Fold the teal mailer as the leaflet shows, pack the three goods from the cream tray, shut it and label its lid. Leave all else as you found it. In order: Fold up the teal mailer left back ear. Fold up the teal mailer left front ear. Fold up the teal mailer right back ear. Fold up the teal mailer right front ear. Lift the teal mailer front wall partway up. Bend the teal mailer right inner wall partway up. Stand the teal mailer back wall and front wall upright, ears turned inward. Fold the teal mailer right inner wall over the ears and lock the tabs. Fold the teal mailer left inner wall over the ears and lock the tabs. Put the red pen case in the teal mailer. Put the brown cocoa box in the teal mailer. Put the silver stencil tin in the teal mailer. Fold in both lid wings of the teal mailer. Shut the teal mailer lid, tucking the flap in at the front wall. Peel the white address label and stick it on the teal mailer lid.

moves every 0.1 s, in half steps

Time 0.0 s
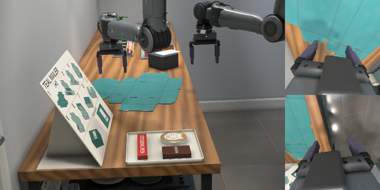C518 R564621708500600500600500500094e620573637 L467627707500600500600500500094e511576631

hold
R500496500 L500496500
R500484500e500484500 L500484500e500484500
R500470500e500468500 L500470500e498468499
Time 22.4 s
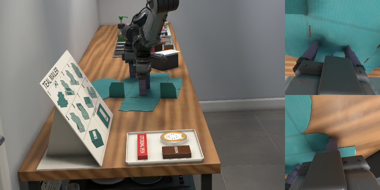C518 R485653774500600501518499598000e553542798 L500652713500600500517500598088e520545643

R498470490
R497460483
R493454472
R492454461
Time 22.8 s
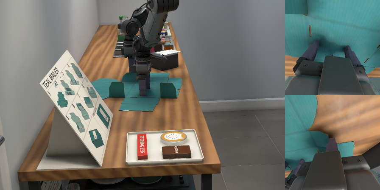C518 R485646773501600501518499598000e556541799 L500652713500600500517500598088e520544643

R490460451
R490470442
R488482434489500504500
R488490434483500503500
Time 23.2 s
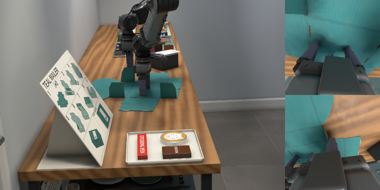C518 R483638761500600498518502598000e556542796 L500652713500600500517500598088e520545643

R488498438481500502500
R489508437482500505500e495506464
R490520442482500505500e491506469
R491528449483500503500
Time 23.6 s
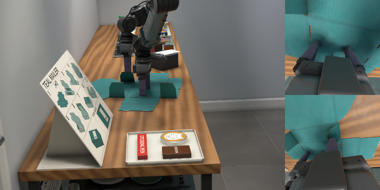C518 R480640747497599485518515597000e555543788 L500652713500600500517500598088e520545643

R492536461488500501500
R495538473
R496534485
R498526490
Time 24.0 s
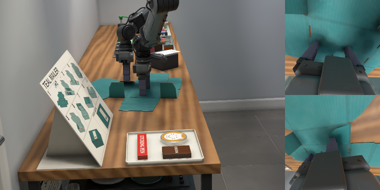C518 R479647741497598480518520596000e550545783 L500652713500600500517500598088e520545643

R500518496499500502500
R500512500
hold
R501498503
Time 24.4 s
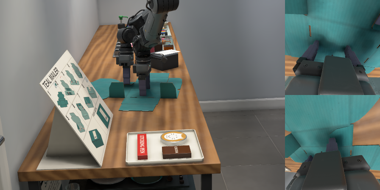C518 R479650740496598479518521596000e548545783 L500652713500600500517500598088e520544643

R502474510
R504446520503500499500
R507432541510500498500
R515430561515500496500
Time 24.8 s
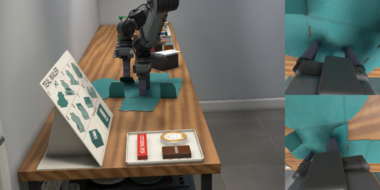C518 R480640744497598482518518597000e554543786 L500652713500600500517500598088e520545643

R542446578515500496500
R573468584510500498500
R598492572507500499500
R613508551507500499500
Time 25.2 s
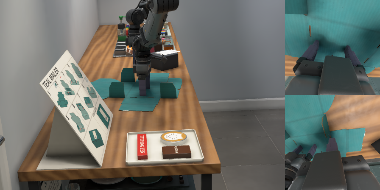C518 R494633760498600491518510598000e568536797 L500652713500600500517500598088e520544643

R620518536507500499500
R622522533507500499500
R620530527507500499500
R616540518507500499500
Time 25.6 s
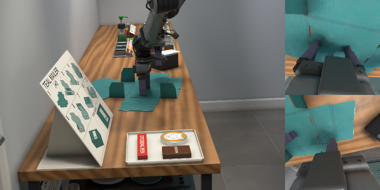C518 R517637766499600495518505598000e579525808 L500652713500600500517500598088e520544643

R596562504507500499500e505496498
R573580496505500498500
R537562493
R512532494503500499500
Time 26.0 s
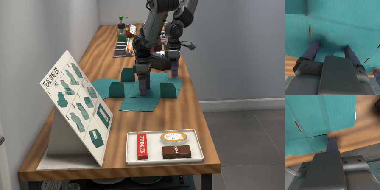C518 R536652766500600499518501598000e579526805 L500652713500600500517500598088e520545643

R499512497
R499502493
R497502492
R497500492
